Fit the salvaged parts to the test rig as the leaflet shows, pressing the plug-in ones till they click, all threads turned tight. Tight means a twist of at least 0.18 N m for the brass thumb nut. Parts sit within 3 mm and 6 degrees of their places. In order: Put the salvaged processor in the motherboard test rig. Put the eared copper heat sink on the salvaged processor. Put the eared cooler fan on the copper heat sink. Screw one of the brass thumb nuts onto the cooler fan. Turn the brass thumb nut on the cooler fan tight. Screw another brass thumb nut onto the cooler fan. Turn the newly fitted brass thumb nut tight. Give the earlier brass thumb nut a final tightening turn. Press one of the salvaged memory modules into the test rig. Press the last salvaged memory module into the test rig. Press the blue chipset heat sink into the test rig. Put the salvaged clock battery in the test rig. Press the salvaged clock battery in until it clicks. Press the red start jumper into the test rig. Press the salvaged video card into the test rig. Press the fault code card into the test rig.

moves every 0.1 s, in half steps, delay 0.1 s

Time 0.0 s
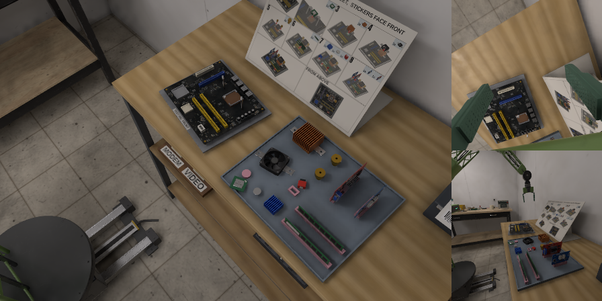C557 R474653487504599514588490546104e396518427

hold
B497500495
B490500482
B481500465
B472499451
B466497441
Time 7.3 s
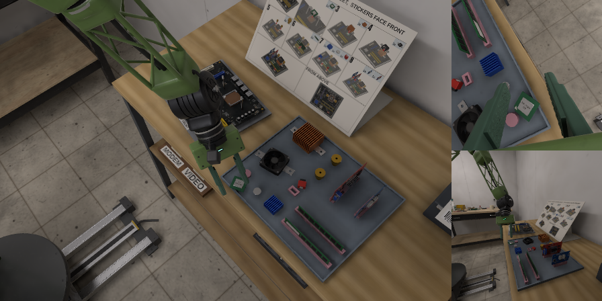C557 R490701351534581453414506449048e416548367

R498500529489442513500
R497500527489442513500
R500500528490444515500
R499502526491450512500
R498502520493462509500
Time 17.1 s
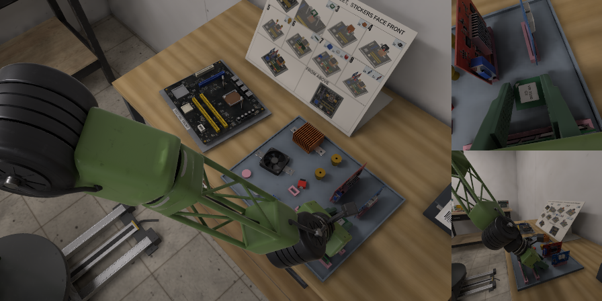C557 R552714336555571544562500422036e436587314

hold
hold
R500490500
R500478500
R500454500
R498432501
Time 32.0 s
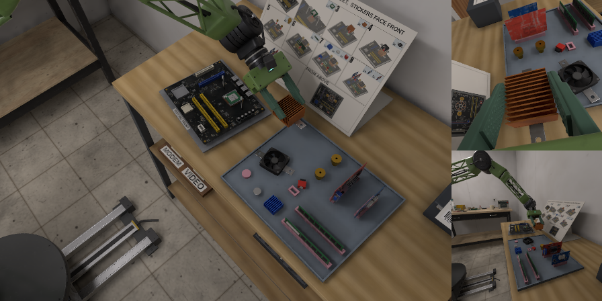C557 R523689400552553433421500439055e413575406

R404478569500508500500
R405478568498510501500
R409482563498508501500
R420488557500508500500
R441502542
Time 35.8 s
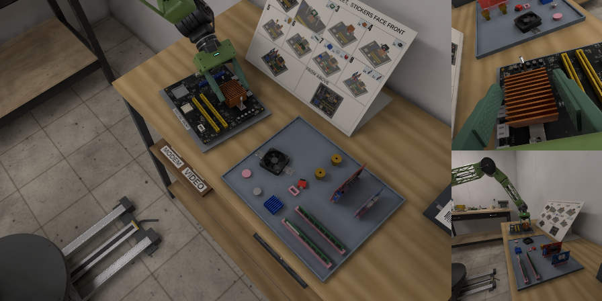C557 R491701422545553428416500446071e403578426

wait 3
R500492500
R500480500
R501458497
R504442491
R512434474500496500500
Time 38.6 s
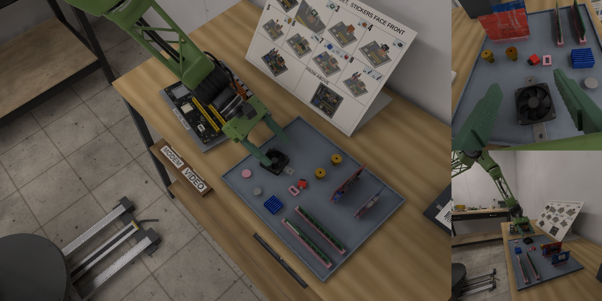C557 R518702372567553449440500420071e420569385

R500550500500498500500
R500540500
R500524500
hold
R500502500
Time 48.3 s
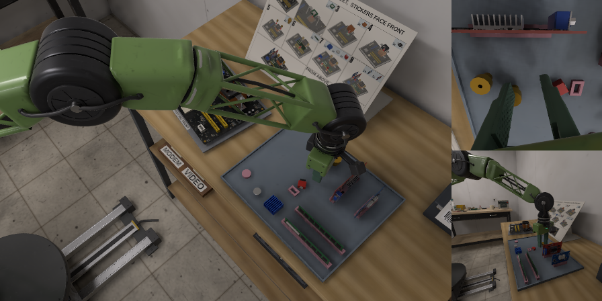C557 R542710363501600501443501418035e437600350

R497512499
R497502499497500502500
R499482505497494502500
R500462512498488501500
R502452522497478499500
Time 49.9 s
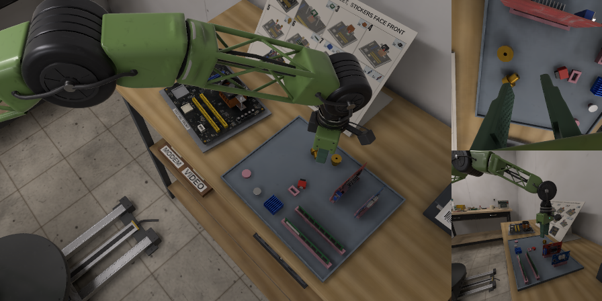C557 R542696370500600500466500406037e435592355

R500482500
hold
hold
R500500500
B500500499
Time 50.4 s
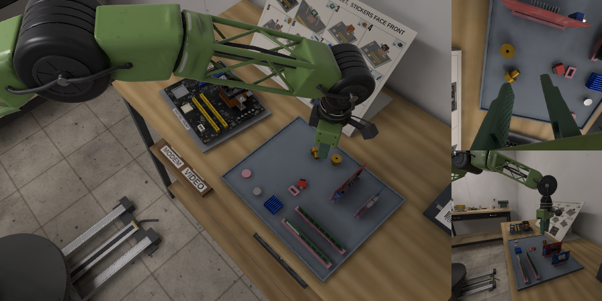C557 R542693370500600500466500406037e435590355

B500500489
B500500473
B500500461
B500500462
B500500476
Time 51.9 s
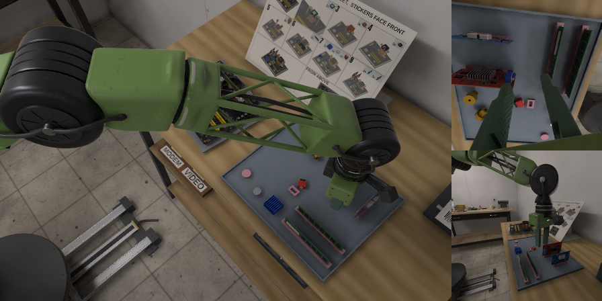C557 R546693338500600499449499414037e437590335

R499504517492556498500
R497502518492558498500
R497504518490560499500
R498504520491560496500
R498502520490560494500
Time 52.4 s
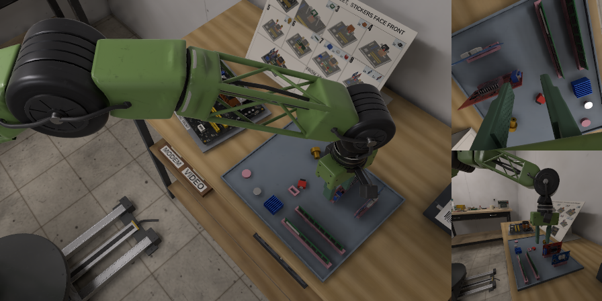C557 R545694343498600491410494457037e437593342

R497500518490560494500
R498504520491560493500
R498502520490560492500
R498500520489560490500
R498504520489558490500
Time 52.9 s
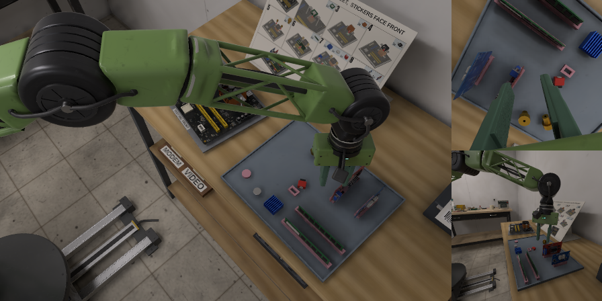C557 R544694348497598483401500514037e437595348

R498504520488558488500
R498502520490560487500
R498502520489560486500
R499502517489558486500
R498504520490558483500
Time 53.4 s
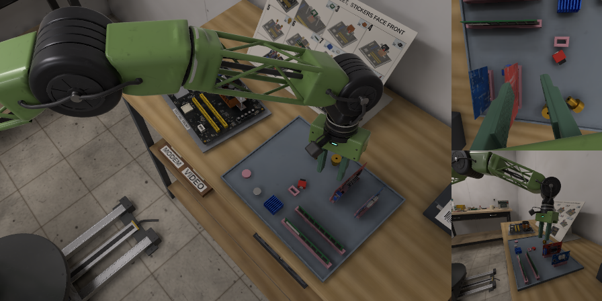C557 R544695354497597474425515565037e437598355

R498502520489558481500
R498500520489558481500
R498502520491558480500
R499502517489558478500
R498500520489556478500
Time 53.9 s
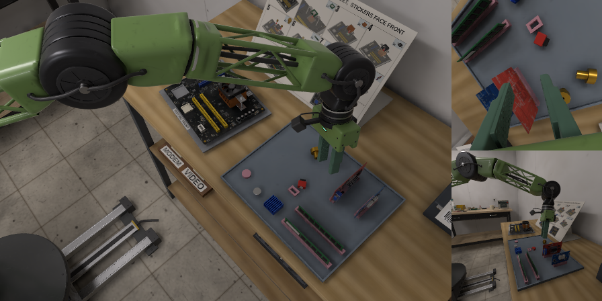C557 R543695359498594466475532591037e436601361

R499504522490556476500
R498504520489556474500
R499502517489556474500
R500502519491556473500
R498500520492554470500
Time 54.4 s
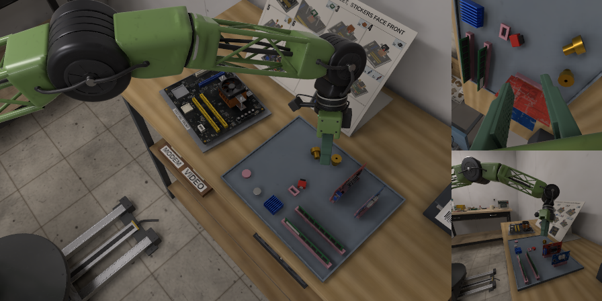C557 R543696365499591457534540585037e435605368

R498500520492554470500
R500500519492554470500
R500504519491554468500
R498502520491554466500
R498502520491552466500
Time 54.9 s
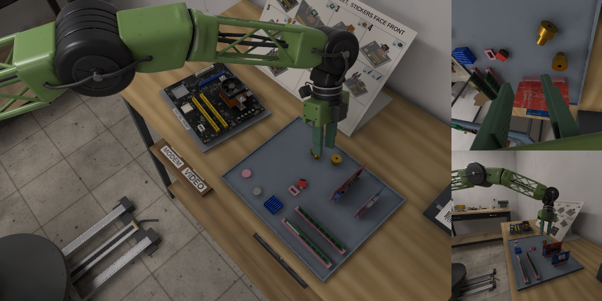C557 R542696370501586450581528551037e434608374

R500504519494550466500
R500506519494548466500
R499518517494538474500
R499532517496526481500
R499534510498514489500
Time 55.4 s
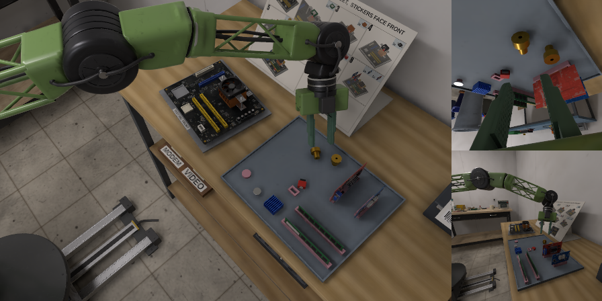C557 R542699375503583444599503510037e434616379

R500526504
R499516503
hold
hold
hold
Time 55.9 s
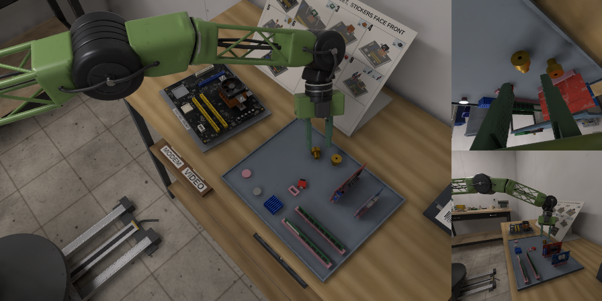C557 R542704376504582443600500506037e434619380

R500514500
R499526498499498498500
R499538498499496498500
R499538498500496500500
R499532498
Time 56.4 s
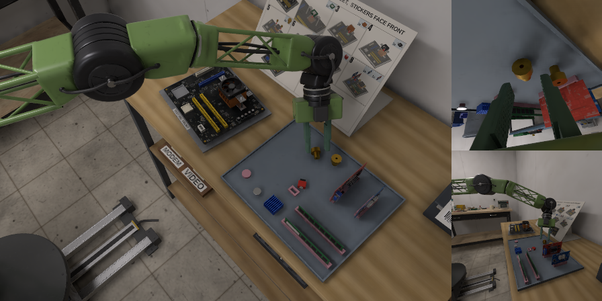C557 R542710376505582443600500508037e434622380

R500518500
R500506500
R500504500
R500502500
hold
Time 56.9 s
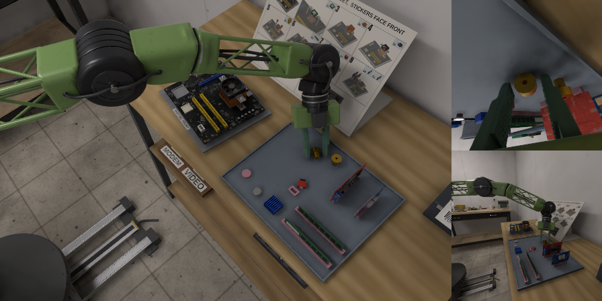C557 R542714376505582443600500509037e434624380

R500500500500498500463
R500500500
R500498500500500500500
hold
R500500500
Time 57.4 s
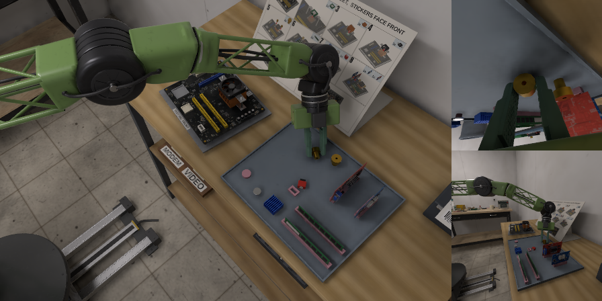C557 R542714376506582443600500509025e434623380

hold
hold
R500490500
R500480500
R497466502507500500500
R493460504517500501500
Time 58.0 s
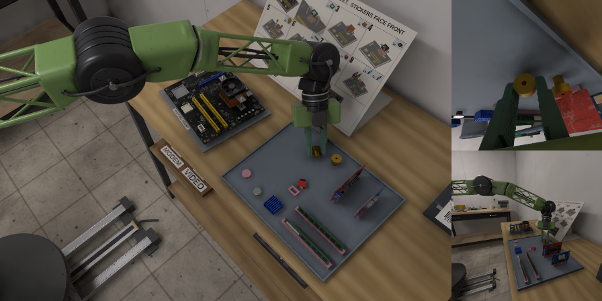C557 R542711376505582444600500509024e434618380

R486470504534502503500
R479492508550502505500
R476504510560500507500
R475504513564500506500
R477504512563502504500
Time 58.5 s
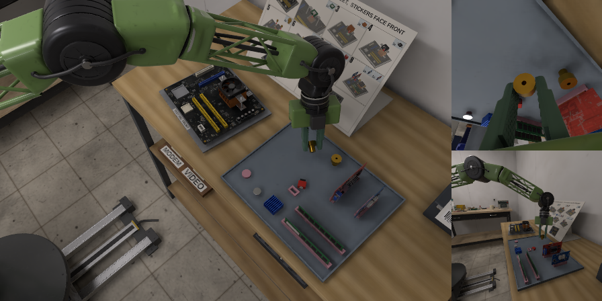C557 R537707378502598480600500509024e434593366

R478504511559502505500
R478502511557502506500
R479500512557500506500
R478498511557500506500
R477498509559502505500
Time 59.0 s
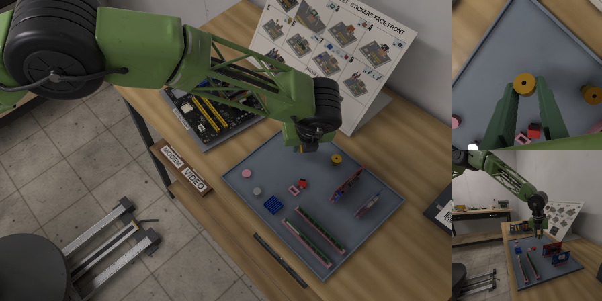C557 R530708382498594533600499508024e435586348

R479496508559502505500
R481496507559500505500
R479498508559500505500
R484510505547500505500
R489524502530500503500
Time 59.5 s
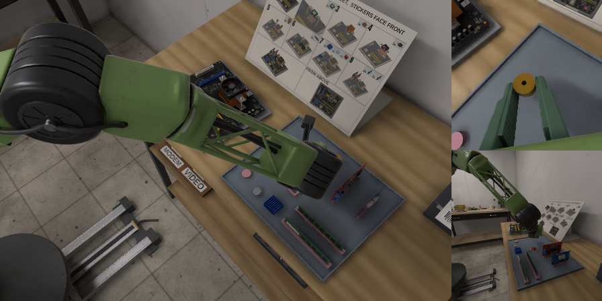C557 R525707384496569573600500506024e437592335

R495530503516500500500
R497526499
R499514498
hold
hold
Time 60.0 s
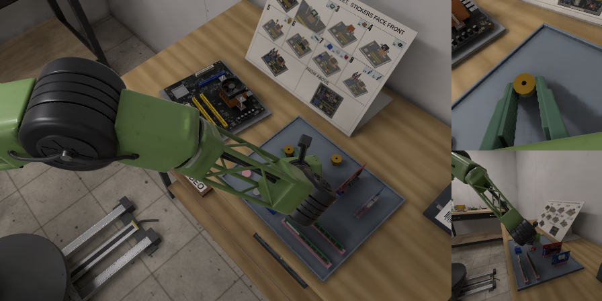C557 R524713384495557582600499506024e439601331

R500500500501500502512
hold
hold
hold
hold
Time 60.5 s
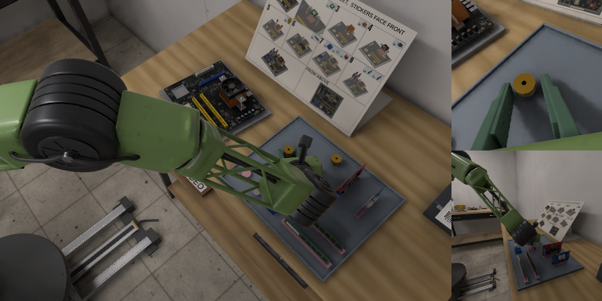C557 R524713384495557582600500506036e439601331

hold
R500490500
R500476500
R499458503500494496500
R499448505499486491500
R494458506501472486500
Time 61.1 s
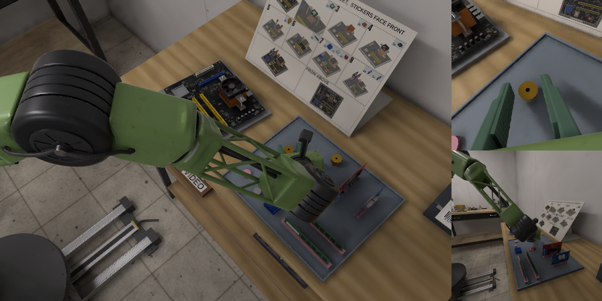C557 R523705384493557582599497511036e438596332

R491476505501456478500
R492490502501446474500
R491494501502444471500
R492498498503442470500
R492502498503442470500
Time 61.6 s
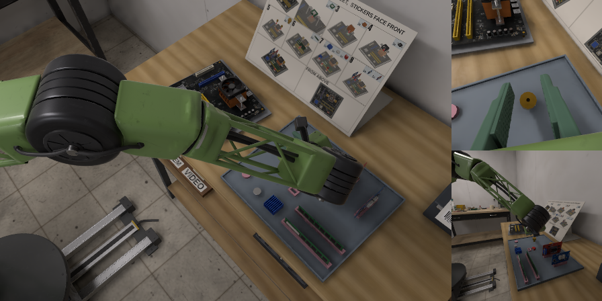C557 R521701384469562572578473556036e440606335

R492500498502442471500
R492500495502442471500
R494500494502442471500
R495502496502442471500
R497500495502440471500
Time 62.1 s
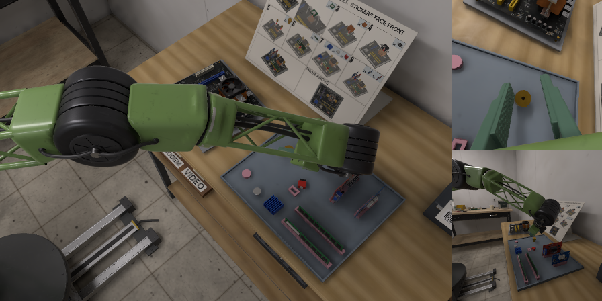C557 R519701383453572551526456586036e441616343

R499502494502440471500
R500502496503442470500
R501500495502442468500
R502500492501442469500
R504500495501442469500
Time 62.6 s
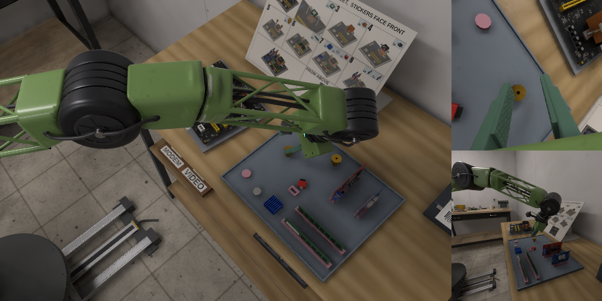C557 R520701381454585526464456582036e439612351

R505500497501442469500
R507498496501442469500
R507498496501442469500
R508498498502442468500
R508496498502442468500
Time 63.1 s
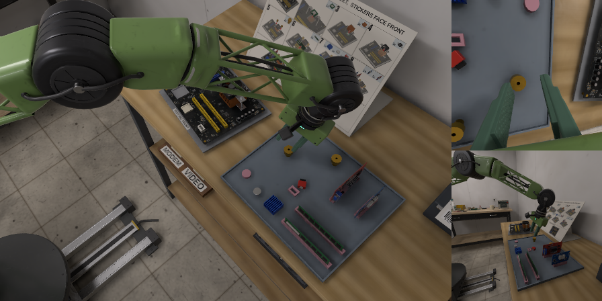C557 R521701380472596506415473546036e435593358

R508496498501442469500
R510496501501444469500
R508496502502450471500
R507496500501462478500
R504498500499476487500
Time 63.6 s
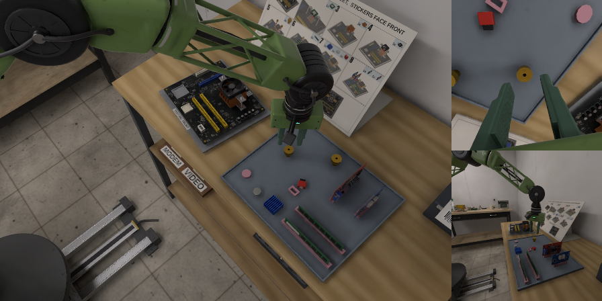C557 R524700380497600500400497499036e430576361

R503500501500488493500
hold
hold
hold
R500516500500502500500
R500534500500504500500
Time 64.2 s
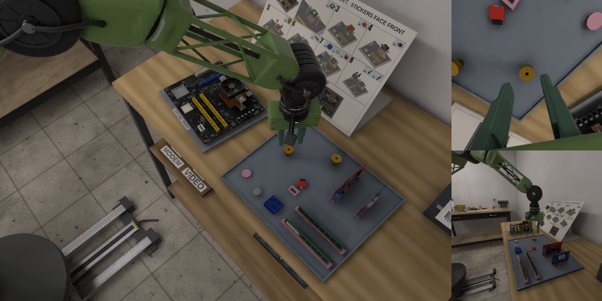C557 R524701380501600500400501494036e429574361

R500550500499504503500
R500552500501504502500
R500540500500502500500
R499522498
R500510500
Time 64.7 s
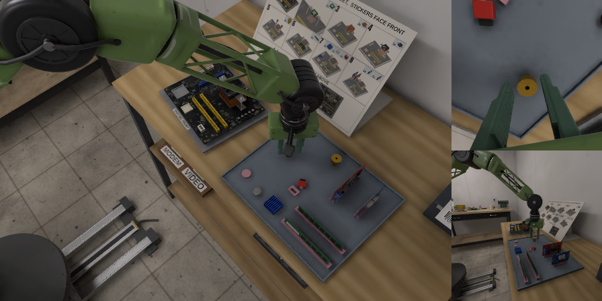C557 R524712380499600500400499497036e432582362

hold
hold
hold
R500500500500500500464
hold
hold
